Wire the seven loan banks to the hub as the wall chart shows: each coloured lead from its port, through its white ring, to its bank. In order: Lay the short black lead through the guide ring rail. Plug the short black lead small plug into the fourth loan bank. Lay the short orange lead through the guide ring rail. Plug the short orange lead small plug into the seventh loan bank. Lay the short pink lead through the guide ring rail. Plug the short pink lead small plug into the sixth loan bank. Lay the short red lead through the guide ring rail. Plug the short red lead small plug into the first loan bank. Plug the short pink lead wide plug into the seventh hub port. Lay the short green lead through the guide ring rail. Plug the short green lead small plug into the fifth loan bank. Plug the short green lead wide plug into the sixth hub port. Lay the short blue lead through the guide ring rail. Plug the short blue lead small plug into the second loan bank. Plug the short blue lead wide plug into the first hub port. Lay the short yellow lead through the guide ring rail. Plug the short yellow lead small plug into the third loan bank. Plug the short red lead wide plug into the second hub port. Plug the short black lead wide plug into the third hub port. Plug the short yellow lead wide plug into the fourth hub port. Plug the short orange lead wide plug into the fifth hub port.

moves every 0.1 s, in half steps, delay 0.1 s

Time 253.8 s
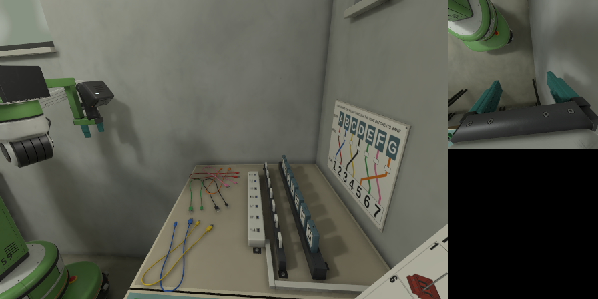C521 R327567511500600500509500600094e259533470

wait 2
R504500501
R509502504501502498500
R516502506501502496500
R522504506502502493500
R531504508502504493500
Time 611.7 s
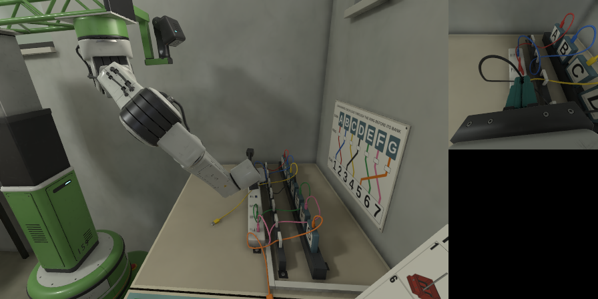C521 R527610440523554581597478488006e463522355

R501530498
R500516500
hold
hold
R500502500
R498498500e495504497
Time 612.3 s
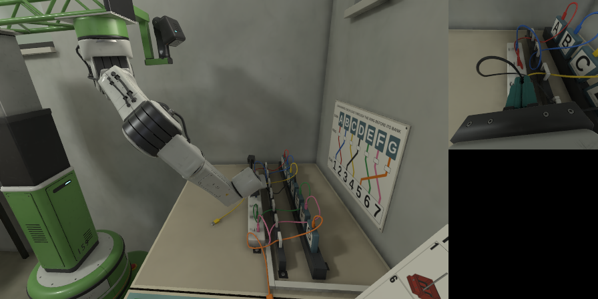C521 R528613439523554581597478488006e462526356

R491496504e488508495
R480496511e486508493
R473498517e484510494
R477500514e484512494
R486498508
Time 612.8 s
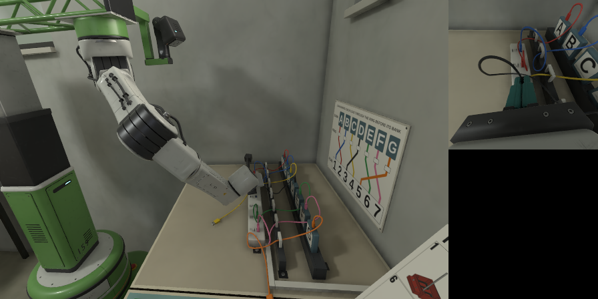C521 R524613441523555581597478487006e458528354

R496498501
R513500495
R524500490e508506508
R520502491e502514508
R509506496e495514503
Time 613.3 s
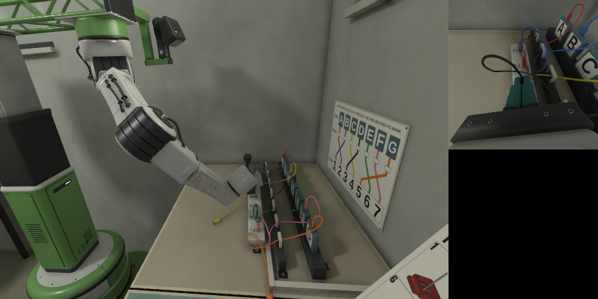C521 R526613441523555581597478488006e458529355

R500504500e494514501
R496504501e491508498
R494504500500500500500e491508498
R493504498e491508498
R495502495e493506498
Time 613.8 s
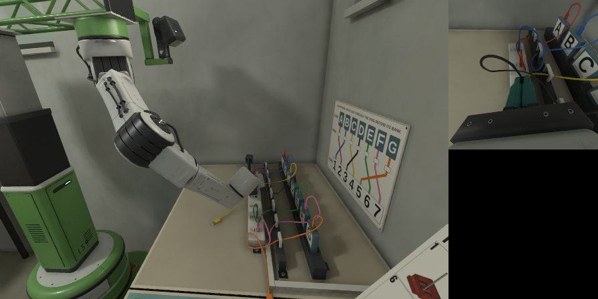C521 R526614440523554581597477488006e456532355

R497502495e496504499
R499502494e496502499
hold
hold
R497502497498496500500
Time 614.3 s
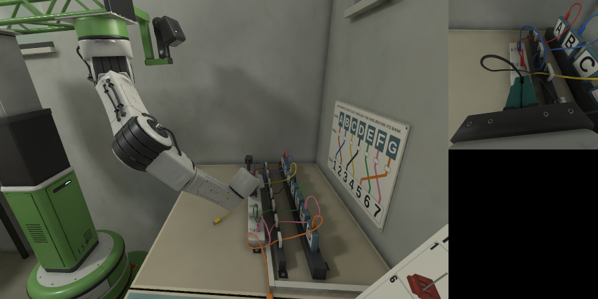C521 R526614440523553581597477488006e455533355

R498504499499494502500e507498504
R498506500497502505500e498502500
R498506500494510508500e497498497
R500506500491506515500
R500506500489496521500
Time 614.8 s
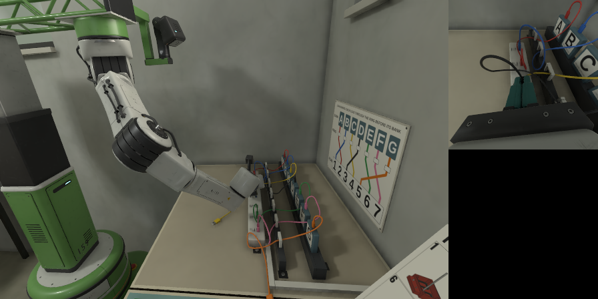C521 R526614440523555580597480486006e456533355

R502506500488498524500
R502506501487504522500
R502506501488504519500
R502508501490500517500
hold
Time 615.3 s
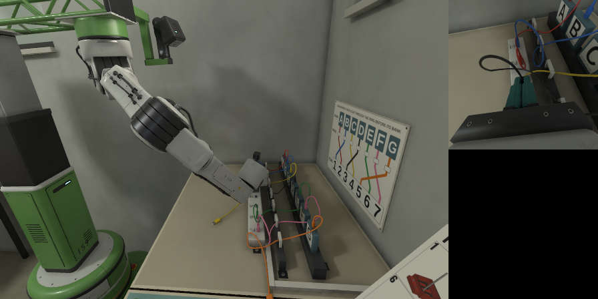C521 R527614441512565575599497487006e468522359

hold
R500502498498500500500
hold
hold
R500506500
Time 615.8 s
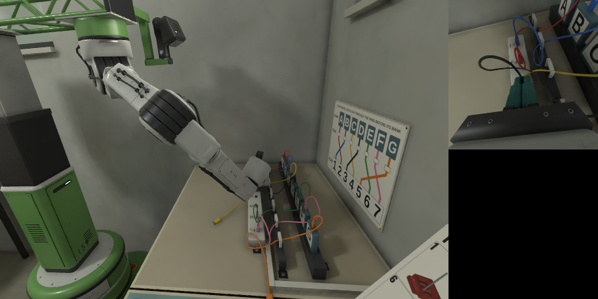C521 R527615441509567574599500488006e470521360

R500510500
R500512500
R500514500
R500516500
R500520500
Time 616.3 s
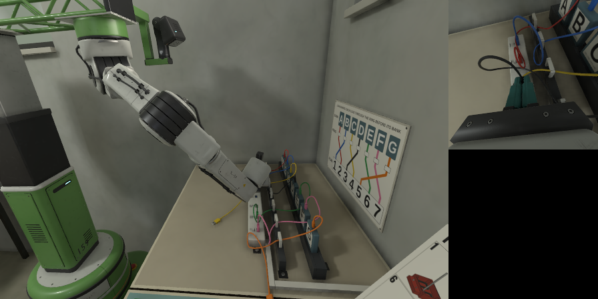C521 R527615441509566575599500488006e469522360

R500520500
R500518500
hold
hold
R500510500
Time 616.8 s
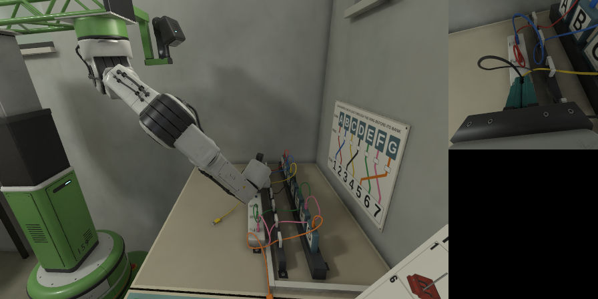C521 R527616441509566575599500488006e469523361

R498504500
R498502500
hold
hold
R500502500498500500517
hold
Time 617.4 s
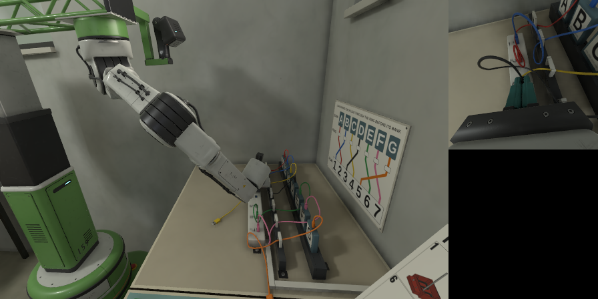C521 R527616441509567574599500487006e469523361

hold
R500502500500500500500
hold
hold
hold
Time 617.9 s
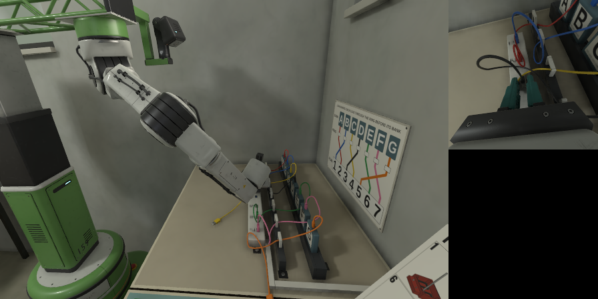C521 R527617441509567574599500488023e470523361

hold
hold
hold
R496478476
R494452452496500501500
R494426444478504504500e507380478
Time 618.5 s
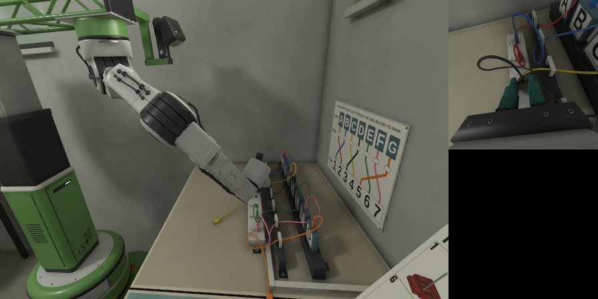C521 R527614438509567573599500487023e468518358

R492416453462506506500e532330504
R486428462456512507500e535334522
R479448468459516509500e524372531
R476458471461518508500e520396536
R467474467465522509500e512420530
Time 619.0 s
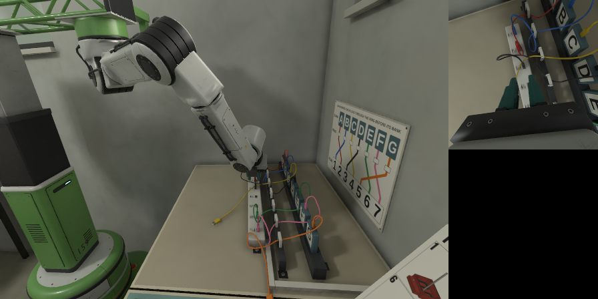C521 R523597427511587547597500477023e474481362

R456496464470528510500e508446523
R447512464474532511500e506468517
R452512467478530510500e509474518
R469508477485520506500e508484514
Re503494505
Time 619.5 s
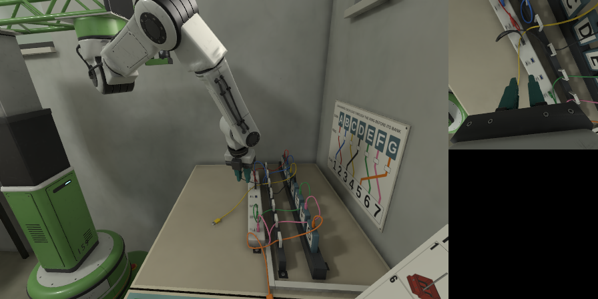C521 R512596418512597522589500454023e476472367

hold
hold
hold
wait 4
R499500502
R498500509504500501500e500504498
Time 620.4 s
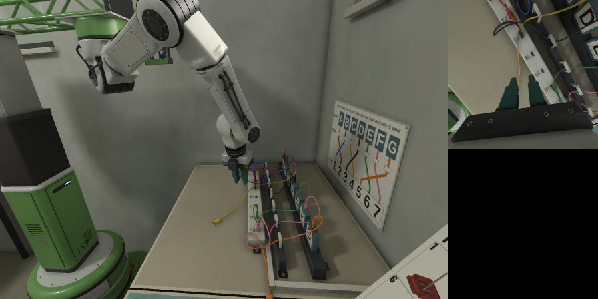C521 R511597418512597521588500453023e476472367

R497498519510500499500e496508493
R495496530515500496500e490514484
R495492545521500495500e486522479
R497488554527502493500e483526473
R503480559530506488500e477532469
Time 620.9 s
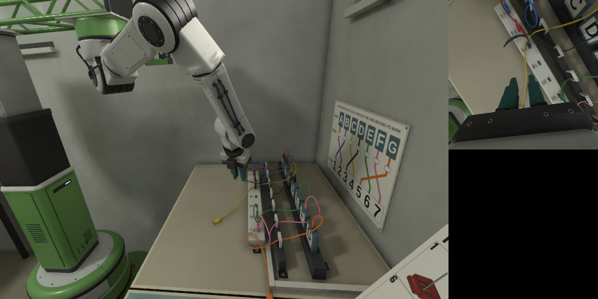C521 R510595427515592535588504453023e474476363

R512474561533508483500e472540462
R521466559534512481500e467546461
R530462546533516477500e458548457
R540458533528522474500e453556454
R547456513524528473500e447558454
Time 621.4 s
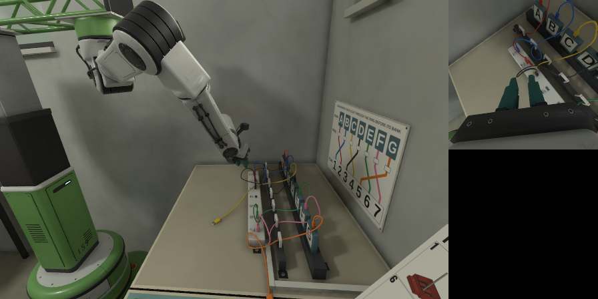C521 R517586440536575556582503443023e465487354

R549462489516534475500e443560455
R547470467509538477500e438566458
R540482448499540482500e435570463
R530500430491540490500e431568466
R516516417484538500500e438566477
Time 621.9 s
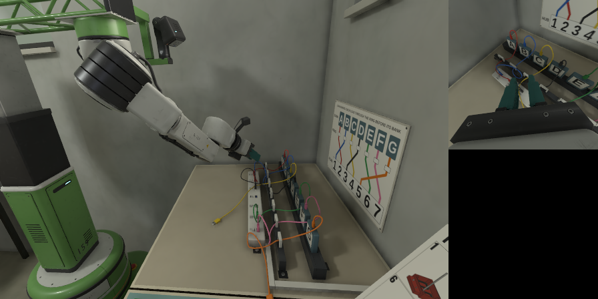C521 R528580431564564542560493420023e450503344

R500538411476534510500e444564483
R483556411472530520500e452562490
R466568416470524528500e460560496
R448574427470516537500e465558501
R433574441473508540500e470552504
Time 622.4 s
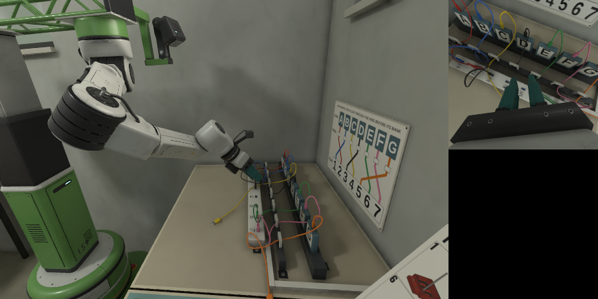C521 R522595409556582510542482411023e438518342

R422570454478502543500e472546505
R417562466483498546500e474542505
R414550481487492545500e479538507
R417540490492488541500e481534507
R423530497495486536500e483530506
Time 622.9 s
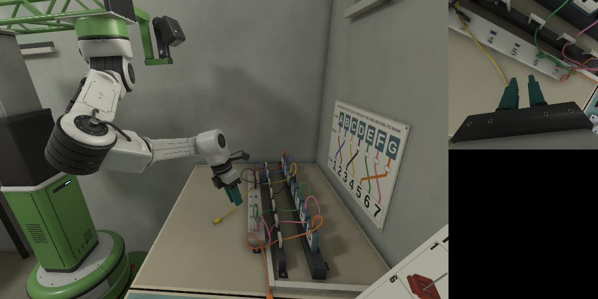C521 R501609401522598499552488415023e431529343

R434522500498488532500e487526507
R447516503499488527500e491520506
R460512504501490520500e495514505
R474506503501494512500e497508503
R486502502500498506500e499504502
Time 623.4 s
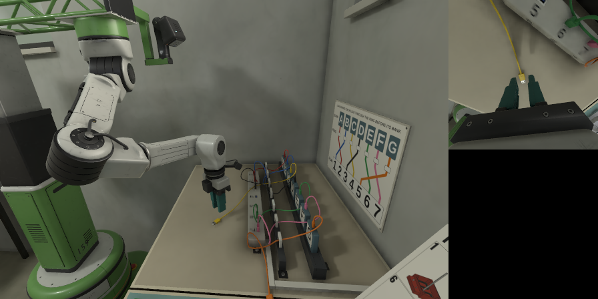C521 R488614402501600500561499421023e428534344

hold
hold
hold
hold
R502526501500496500500
R505552505500494500500
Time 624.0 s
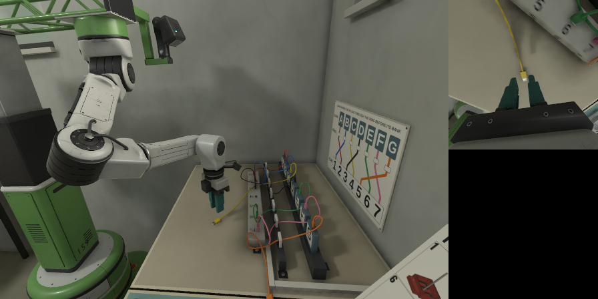C521 R488614402500600500561500421023e428535345

R503556505500494500500
R503540503
R500528500500498500500
R500522500
hold
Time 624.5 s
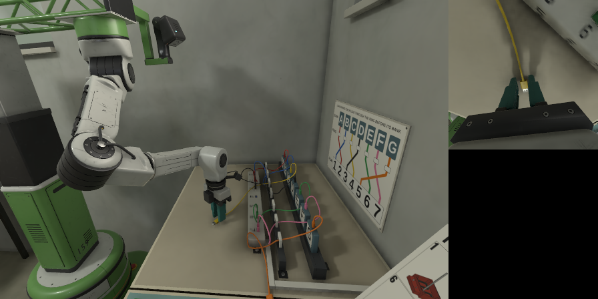C521 R489626403500600500564500423023e430539348

R498504500
R500500500
hold
hold
R500500500500500500497
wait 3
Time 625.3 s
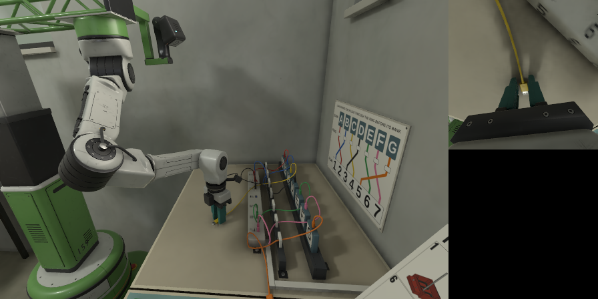C521 R489627403500600500564500423020e430540348

R500498500500500500497
hold
R500498500500500500497
hold
R500500500500500500497
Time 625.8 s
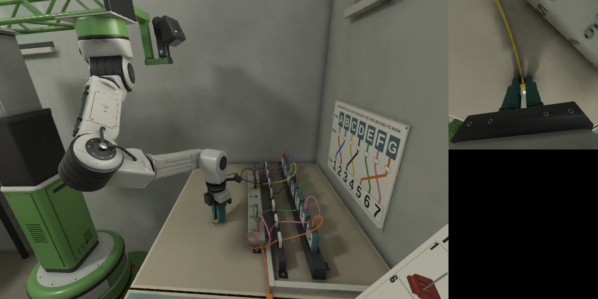C521 R489627403500600500564500423015e430539348

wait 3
R500472502502520500500e485506500
R501446504502540500500e477510500
R504448509501556498500e475522506
R507468513501566498500e480538518
R508482516501574498500e480548526
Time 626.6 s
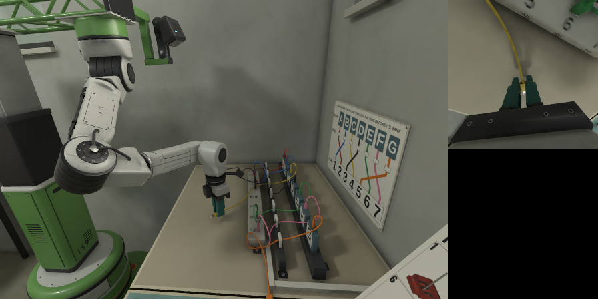C521 R489618404501600501538500408015e425544349

R510484514500574498500e483550529
R510484514499574496500e486552535
R508484514499574496500e487552536
R508484514499574496500e490552540
R508484516497572497500e493552545
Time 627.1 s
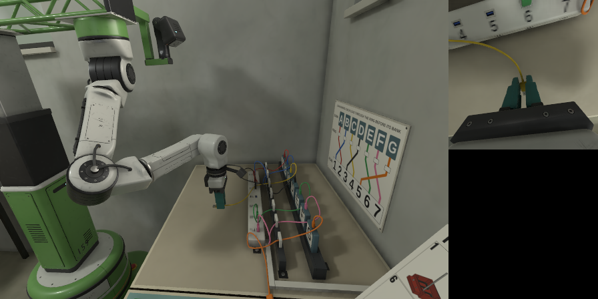C521 R492614408504600499472501404015e421557358

R508488516497572495500e496552550
R508492516494572493500e508536539
R508494516492574494500e529510515
R509496518490572492500e546492501
R511500518488572493500e555486498
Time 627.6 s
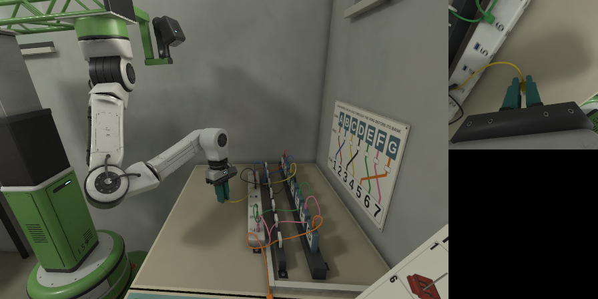C521 R494611412506599492423500436015e423565365

R509500518486572495500e563486504
R509500518484572496500e568484509
R509500518485572498500e571484513
R509500518485572500500e572484516
R508500516486572502500e571482521
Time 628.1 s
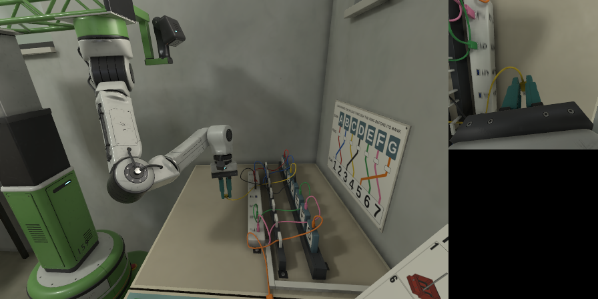C521 R496612417499597476400500502015e443560368

R509500518486572503500e570478521
R509500518487574505500e568476522
R507500521487574507500e565472520
R507498521488572509500e560466518
R509498520488572511500e557460512
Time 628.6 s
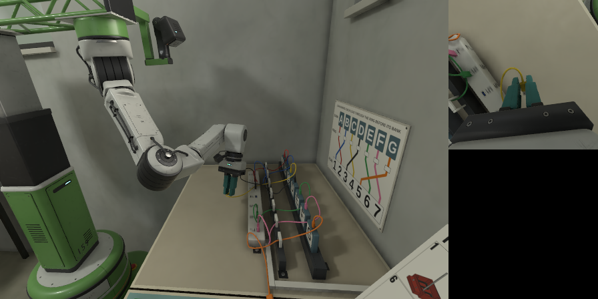C521 R499612422476593471422499563015e460553373

R509500520490572511500e551456507
R507500521493572512500e546452501
R509500520495572514500e541448498
R517506518496572516500e539448500
R527512516498568515500e531466507
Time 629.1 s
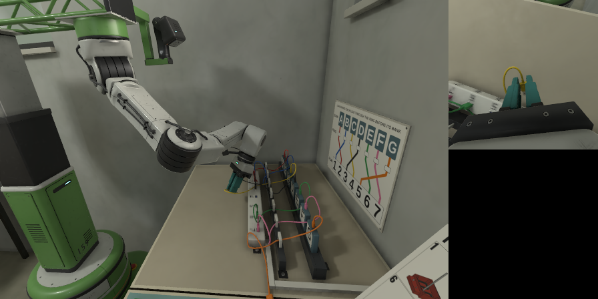C521 R501612427451587488476500597015e473541374

R537524509500554515500e522494521
R544530501501536512500
R536520497501518506500
R526504495500504498500
R518494497500500492500
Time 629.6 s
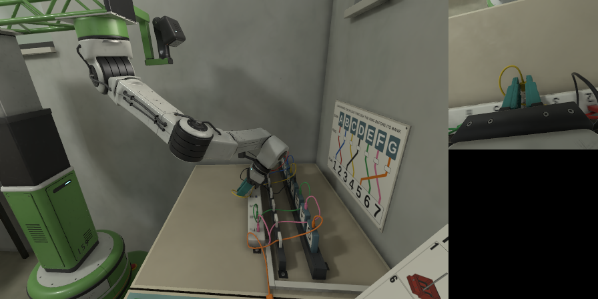C521 R510617428442581507511500599015e477540379

R516490500499500488500
R522490496498500486500
R524492498498500486500
R524494496498500486500
R520498497499500488500
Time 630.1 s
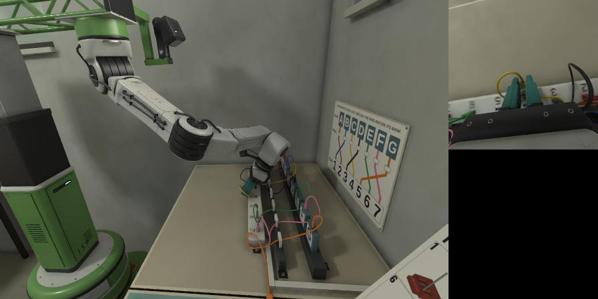C521 R515615428450586506511500599015e477539378

hold
hold
hold
R498488499501498498492
R496476499503498495492
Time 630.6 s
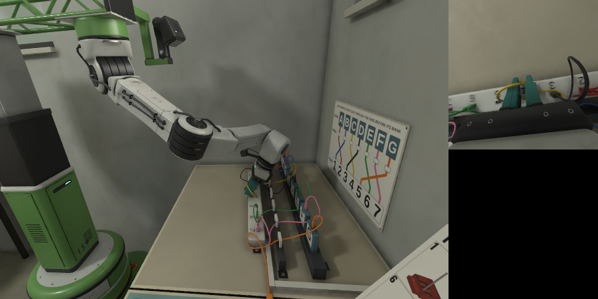C521 R517615428453588506511500599015e477538377

R501472498505500488492
R512480497510500481500e477490467
R523490492514500476500e470498464
R527502491518500473500e465508468
R517514496512500482500
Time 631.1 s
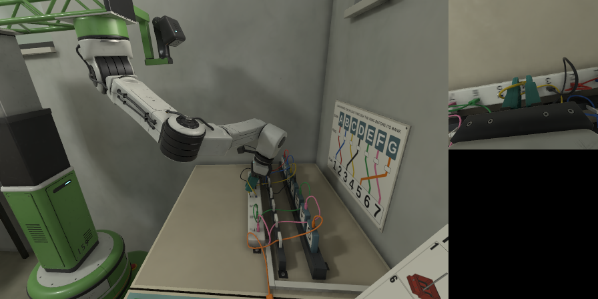C521 R520611427467593513510490599014e470538369

R506520499504500493500
R500516502
R500508500
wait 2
R498502500
R500498500
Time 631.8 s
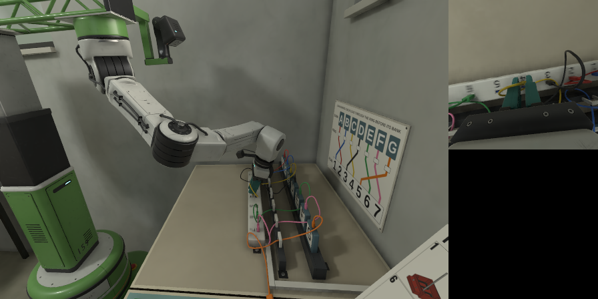C521 R521613426472594516509486599014e469539369

R514496497
R528496495
R535498493
R535498493
R522498496
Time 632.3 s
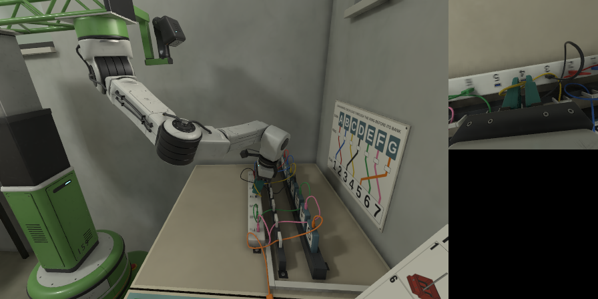C521 R527612425472595516509486599014e473538372

R504500501
R483500504
R469500506
R474502505
R488506503
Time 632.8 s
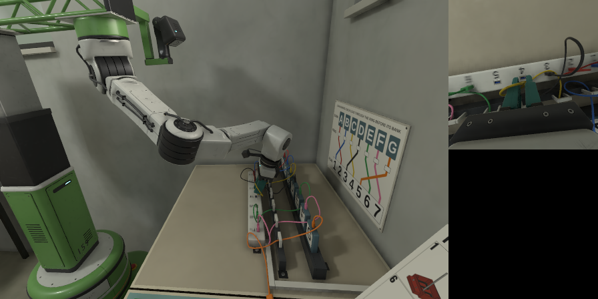C521 R525612426472595516509486599014e470539370

R496504501
R496502499e499496496
R493502498e499496494
R493502498
R495502495
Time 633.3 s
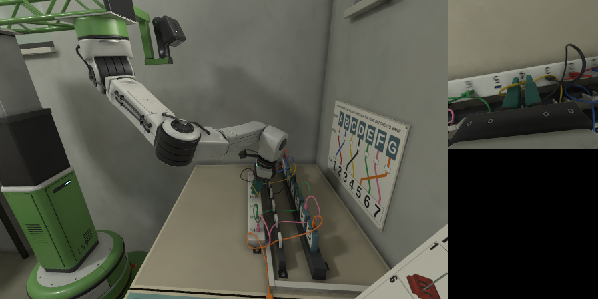C521 R524613426472595516509486599014e470539369

R494502493
hold
hold
R497502497499496502500
R498504499497494505500
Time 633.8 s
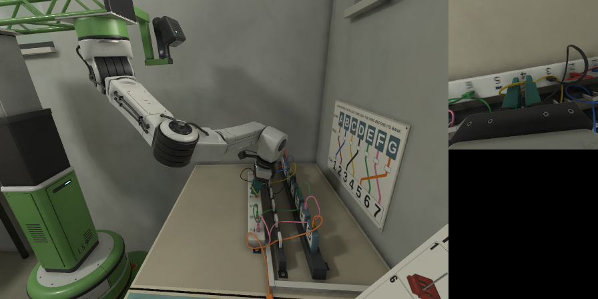C521 R523613425473595517509485598014e469539369

R500504500496502507500
R500506500494510510500
R500504500491506515500
R502506500489496519500
R502506501489498523500
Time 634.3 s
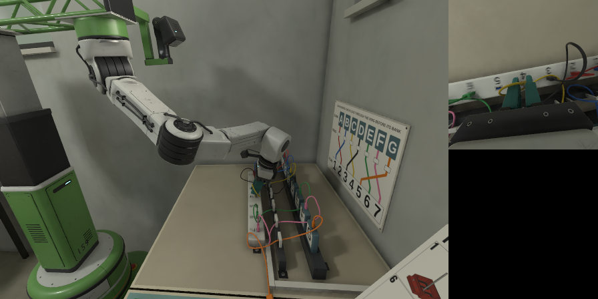C521 R524613425465593514511489599014e475538374

R504506501489506521500
R504506501488504519500
R504506501491500515500
R502506500494498508500
hold
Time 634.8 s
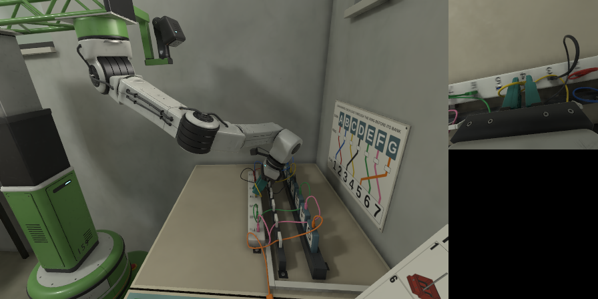C521 R525614426449586508513499599014e482537384

hold
R500506498
R500510500
R500512500
R500514500
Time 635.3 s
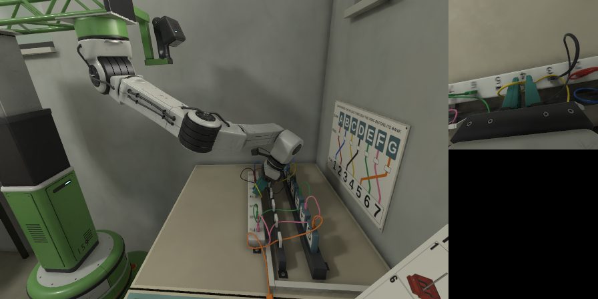C521 R525614426449586507512500599014e483537384

R500516500
R500518500
R500518500
R500518500
hold
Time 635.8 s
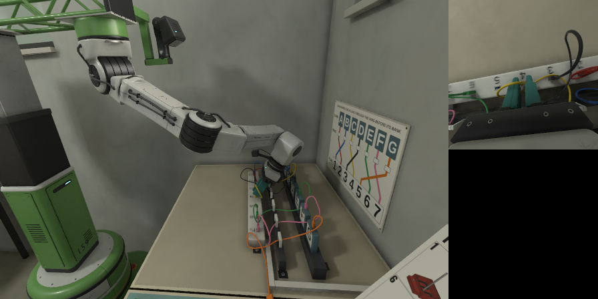C521 R525615426448585506512500599014e483537385

R500516498
R500510498
R500504498
R500502498e498494492
hold
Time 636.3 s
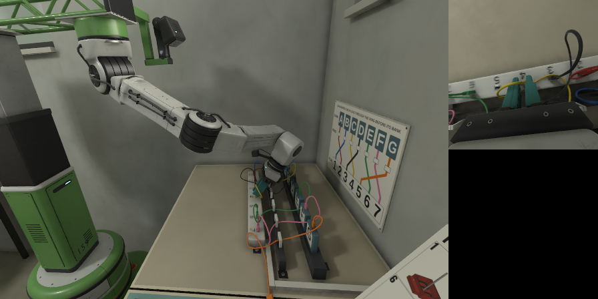C521 R525616426449586507512500599014e483537385

hold
R500500500500500500500
hold
hold
hold
R500500500500500500510
R500500500500500500509
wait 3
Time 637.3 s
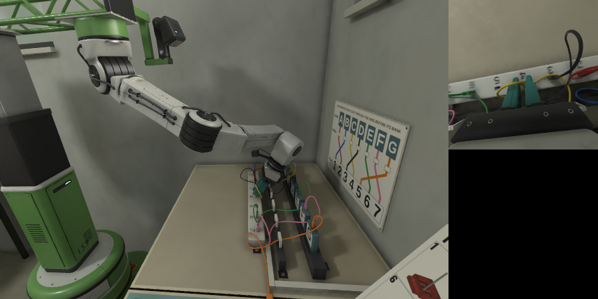C521 R525616426449586507512500599021e483537385

hold
hold
hold
R516472498500500498500
R531442494499502494500
R540414494497510482500
